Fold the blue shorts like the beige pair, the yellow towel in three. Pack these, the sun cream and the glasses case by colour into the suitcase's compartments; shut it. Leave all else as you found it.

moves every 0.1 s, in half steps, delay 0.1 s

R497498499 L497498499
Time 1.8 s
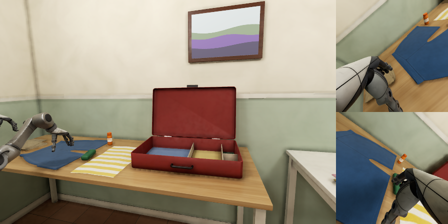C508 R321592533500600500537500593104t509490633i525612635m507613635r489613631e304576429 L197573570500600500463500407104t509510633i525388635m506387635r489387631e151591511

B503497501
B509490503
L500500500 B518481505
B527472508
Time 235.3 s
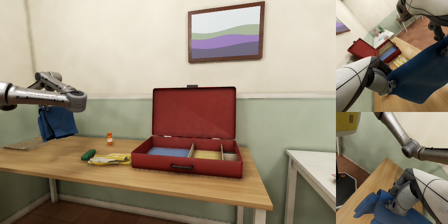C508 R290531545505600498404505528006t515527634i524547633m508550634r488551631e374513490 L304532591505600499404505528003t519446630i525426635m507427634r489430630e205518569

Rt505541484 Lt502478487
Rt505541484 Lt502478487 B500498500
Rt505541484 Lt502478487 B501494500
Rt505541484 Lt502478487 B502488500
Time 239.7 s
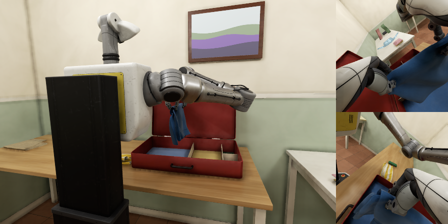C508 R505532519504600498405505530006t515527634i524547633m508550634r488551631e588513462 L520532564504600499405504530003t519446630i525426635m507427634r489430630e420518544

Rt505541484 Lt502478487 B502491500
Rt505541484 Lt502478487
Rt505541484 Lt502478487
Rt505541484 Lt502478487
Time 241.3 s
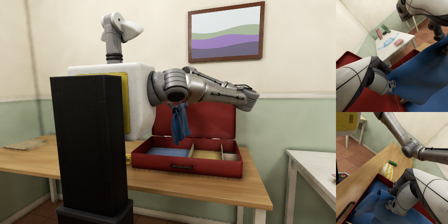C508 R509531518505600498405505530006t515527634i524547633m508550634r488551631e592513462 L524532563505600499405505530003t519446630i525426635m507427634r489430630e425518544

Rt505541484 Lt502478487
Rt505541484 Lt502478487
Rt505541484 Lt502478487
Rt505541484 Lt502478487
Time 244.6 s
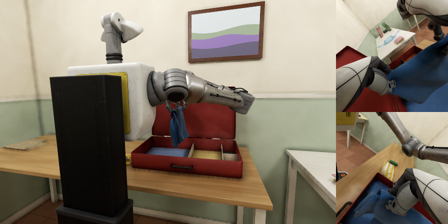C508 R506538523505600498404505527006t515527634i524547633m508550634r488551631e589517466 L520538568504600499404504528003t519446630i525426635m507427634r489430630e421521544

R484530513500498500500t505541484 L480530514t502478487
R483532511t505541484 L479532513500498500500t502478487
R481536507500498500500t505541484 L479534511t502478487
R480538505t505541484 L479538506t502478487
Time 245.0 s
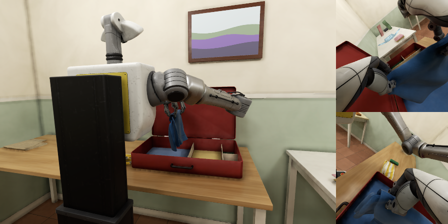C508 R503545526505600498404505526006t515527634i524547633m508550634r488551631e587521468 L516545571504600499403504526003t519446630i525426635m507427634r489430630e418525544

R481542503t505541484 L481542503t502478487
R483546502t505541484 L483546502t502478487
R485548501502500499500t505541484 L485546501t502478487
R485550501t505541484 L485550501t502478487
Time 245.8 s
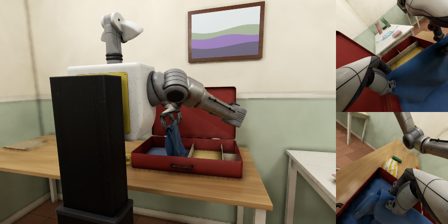C508 R498564528505600498403505525006t515527634i524547633m508550634r488551631e581534468 L510564573504600499403504526003t519446630i525426635m507427634r489430630e412536541

R473548504t505541484 L473546504t502478487
R471548505t505541484 L470546506t502478487
R469546504t505541484 L470546506t502478487
R467546505t505541484 L468546507t502478487
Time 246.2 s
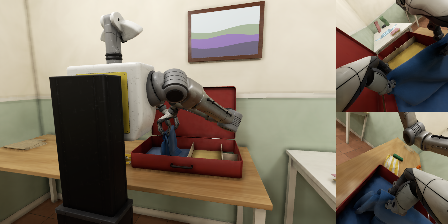C508 R492576530505600498403505525006t515527634i524547633m508550634r488551631e577541468 L504576575504600499403504526003t519446630i525426635m507427634r489430630e408541539

R468544507t505541484 L468544507t502478487
R470544506t505541484 L468544507t502478487
R470542506t505541484 L470542506t502478487
R470540506t505541484 L471540505t502478487
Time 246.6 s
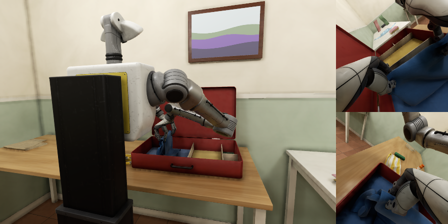C508 R486585531505600498403506525006t515527634i523547633m508550634r488551631e572547470 L498586577504600499403504526003t519446630i525426635m507427634r489430630e403546537

R471538505t505541484 L473538504t502478487
R473536504t505541484 L473536504t502478487
R473534504t505541484 L473534504t502478487
R473534504t505541484 L473532504t502478487
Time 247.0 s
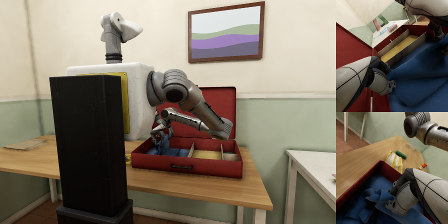C508 R481593533505600498403506525006t515527634i523547633m508550634r488551631e567552471 L494593578504600499403504526003t519446630i525426635m507427634r489430630e400549535

R476530505t505541484 L474530506t502478487
R477528503t505541484 L476526505t502478487
R478526504t505541484 L478526504t502478487
R479524504t505541484 L479524504t502478487
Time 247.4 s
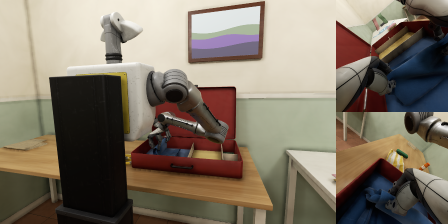C508 R476600535505600498403506525006t515527634i523547633m508550634r488551631e562556472 L488601580504600499403504526003t519446630i525426635m507427634r489430630e397552533

R481522503t505541484 L482522504t502478487
R483520502t505541484 L484518504t502478487
R485516501t505541484 L485516501t502478487
R487512502t505541484 L487512500t502478487
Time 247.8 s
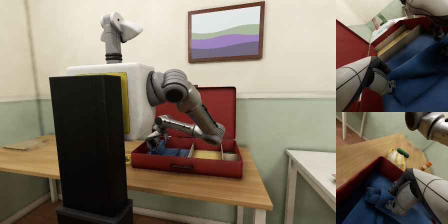C508 R472605536505600498403506525006t515527634i523547633m508550634r488551631e558559473 L484605581504600499403504526003t519446630i525426635m507427634r489430630e395553532

Rt505541484 L493506499t502478487
Rt505541484 Lt502478487
Rt505541484 Lt502478487
Rt505541484 Lt502478487
Rt505541484 Lt502478487
Rt505541484 Lt502478487
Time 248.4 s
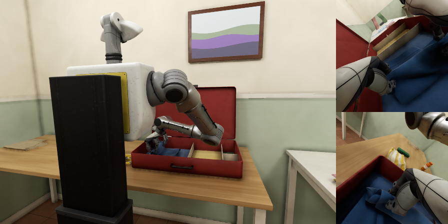C508 R471606536505600499403505525006t515527634i523547633m508550634r488551631e556559473 L483607581504600499403504526003t519446630i525426635m507427634r489430630e394554532

R501500497t505541484 L502498499t502478487
Rt505541484 Lt502478487
Rt505541484 Lt502478487
Rt505541484 L501498497t502478487
Rt505541484 Lt502478487
Rt505541484 Lt502478487
R504492498t505541484 L501492497t502478487
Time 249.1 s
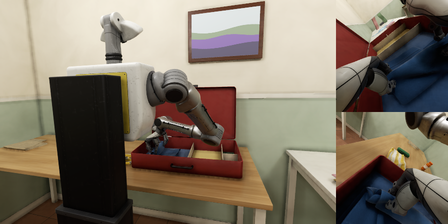C508 R471606536505600499403505525006t515527634i524547633m508550634r488551631e557560473 L484607581504600499403504526003t519446630i525426635m507427634r489430630e395554532

R507486496t505541484 L505486497t502478487
R512480496t505541484 L510478497500498500500t502478487
R512476496t505541484 L513476496t502478487
R513474496t505541484 L513474496t502478487
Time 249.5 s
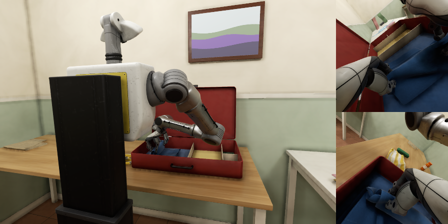C508 R472604536505600499403505525006t515527634i523547633m508550634r488551631e558558473 L485605581504600499403504525003t519446630i525426635m507427634r489430630e395553532

R513472496t505541484e511492499 L515472495t502478487
R515472495t505541484 L515468495t502478487
R517470494t505541484 L517466494t502478487
R520466495t505541484 L517466494t502478487
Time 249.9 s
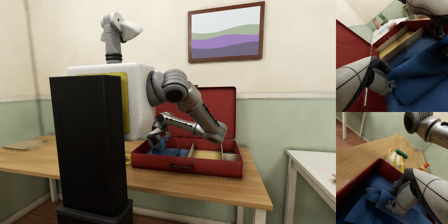C508 R475600535505600499403505525006t515527634i523547633m508550634r488551631e561557473 L487600581504600499403504525003t519446630i525426635m507427634r489430630e396552534

R520464495t505541484 L520464495t502478487
R521462492t505541484 L521462494t502478487
R521462494t505541484 L523460493t502478487
R522460491t505541484 L522460491t502478487
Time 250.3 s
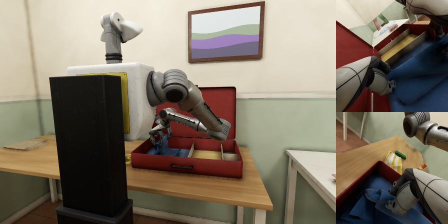C508 R479593534505600499403505525006t515527634i524547633m508550634r488551631e565553472 L491594580504600499403504525003t519446630i525426635m507427634r489430630e399549535

R524458490t505541484 L524456490t502478487
R524456490t505541484 L524454490t502478487
R527454491t505541484 L526452489t502478487
R527450491t505541484 L527450491t502478487
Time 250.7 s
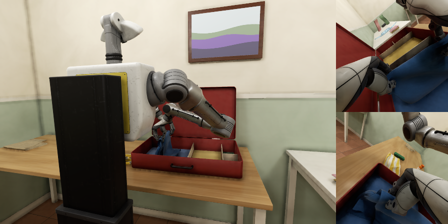C508 R484585533505600499403505525006t515527634i524547633m508550634r488551631e570548471 L496585578504600499403504525003t519446630i525426635m507427634r489430630e402546537

R529450490t505541484 L529450490t502478487
R528450488t505541484 L530448489t502478487
R530450487t505541484 L530448487t502478487
R532450488t505541484 L531450487t502478487
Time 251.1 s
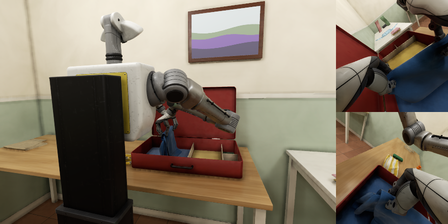C508 R491574531505600499403505526006t515527634i524548633m508550634r488551631e575542470 L503575577504600499403504525003t519446630i525426635m507427634r489430630e406541539

R534454487t505541484 L534454487t502478487
R540458487t505541484 L542456486t502478487
R548460485t505541484 L548460485t502478487
R554464482t505541484 L554464482t502478487
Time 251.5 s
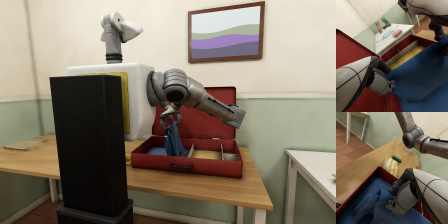C508 R497566529505600499403505525006t515527634i524548633m508550635r488551631e581535467 L510566575503600499403504525003t519446630i525426635m507427634r489430630e413536540

R557468480t505541484 L555466481t502478487
R544486485t505541484 L541484484t502478487
R521508492t505541484 L520506490t502478487
R499534498t505541484 L499534498t502478487
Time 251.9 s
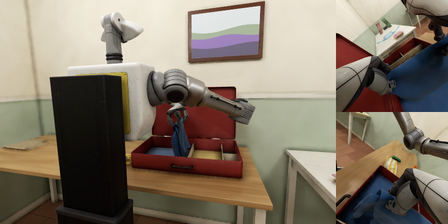C508 R509559526505600499403505526006t515527634i524548633m508550635r488551631e588529460 L521560571503600499403503525003t519446630i525426635m507427634r489430630e422531540

R487552502t505541484 L487552504t502478487
R479558504t505541484 L478558504t502478487
R470552504t505541484 L472552503t502478487
R462546505t505541484 L465544506t502478487
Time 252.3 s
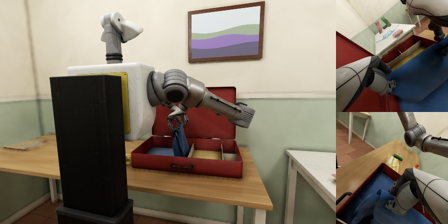C508 R508569526505600498403505525006t515527634i524548633m508550635r488551631e587534459 L521569571503600499403504525003t519446630i525426635m507427634r489430630e421536538

R455542509t505541484 L455542509t502478487
R452540511t505541484 L452540511t502478487
R450540512t505541484 L450540512t502478487
R452538511t505541484 L454538512t502478487
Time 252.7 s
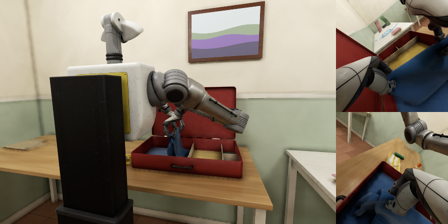C508 R501578528505600498403505525006t515527634i524548633m508550635r488551631e581541462 L513579573504600499403504525003t519446630i525426635m507427634r489430630e414542537

R455538509t505541484e462538517 L456538511t502478487
R460536509t505541484 L460536509t502478487
R461536506t505541484 L462534508t502478487
R462534508t505541484 L463534507t502478487
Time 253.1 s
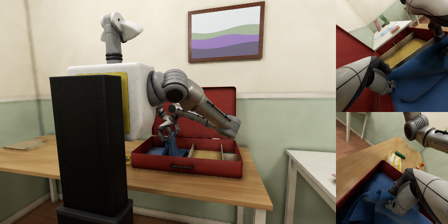C508 R492587531505600498403505525006t515527634i524548633m508550635r488551631e574548466 L504587576504600499403504525003t519446630i525426635m507427634r489430630e408546536

R464534509t505541484 L464534509t502478487
R466532508t505541484 L466532508t502478487
R467530505t505541484 L468530507t502478487
R469528504t505541484 L470528506t502478487
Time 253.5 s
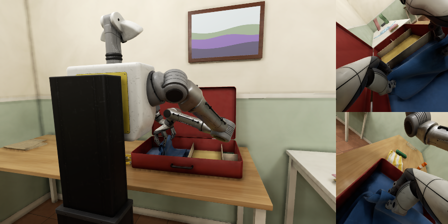C508 R486593533505600498403505525006t515527634i524548633m508550635r488551631e568553468 L498594578504600499403504525003t519446630i525426635m507427634r489430630e403549534

R470528506t505541484 L470526506t502478487
R472526507t505541484 L470524506t502478487
R473524504t505541484 L474522506t502478487
R475522504t505541484 L476522505t502478487
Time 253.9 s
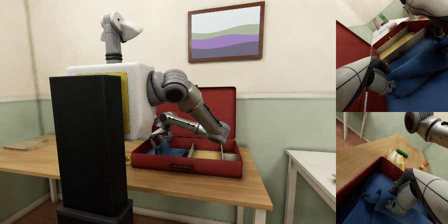C508 R479600535505600498403505525006t515527634i524548633m508550635r488551631e562557470 L491601580504600499403504525003t519446630i525426635m507427634r489430630e400552533

R475522504t505541484 L478522504t502478487
R478520504t505541484 L478518504t502478487
R479516504t505541484 L479516504t502478487
R484514504t505541484 L481514503t502478487
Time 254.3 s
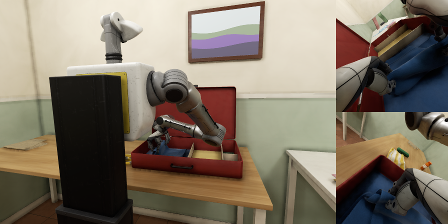C508 R474605536505600498403505525006t515527634i524548633m508550635r488551631e558560472 L487605581504600499403504525003t519446630i525426635m507427634r489430630e397553532

R485514501t505541484 L483514502t502478487
R489510501t505541484 L489510501t502478487
Rt505541484 Lt502478487
Rt505541484 L499498498t502478487
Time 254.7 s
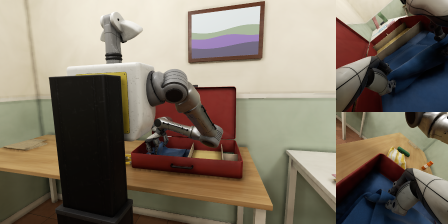C508 R471608537505600498403506525005t515527634i524548633m508550635r488551631e555561473 L484608582504600499403504525003t519446630i525426635m507427634r489430630e396554532

Rt505541484 Lt502478487
Rt505541484 Lt502478487
R497502499t505541484 L497500499t502478487
R493506499t505541484 L493504499t502478487
R489510501501500502500t505541484 L489508501t502478487
R487512502t505541484 L487510502t502478487
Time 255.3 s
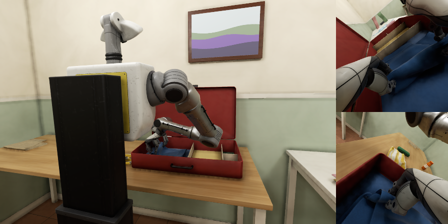C508 R470609537505600499403505525005t515527634i524548633m508550635r488551631e554562473 L483609583504600499403504525003t519446630i525426635m507427634r489430630e395554532

R485514501501500502500t505541484 L486512503t502478487
R487512500t505541484 L485512501501500502500t502478487
R489512501501500502500t505541484 L485510501t502478487
R489510501t505541484 L489508501t502478487
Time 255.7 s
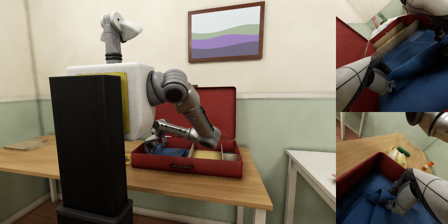C508 R468612538504600499403504525005t515527634i524548633m508550635r488551631e552563473 L480612583503600499403503525003t519446630i525426635m507427634r489430630e394555531

R493506499t505541484 L494504501t502478487
Rt505541484 L497500499t502478487
Rt505541484 Lt502478487
Rt505541484 Lt502478487
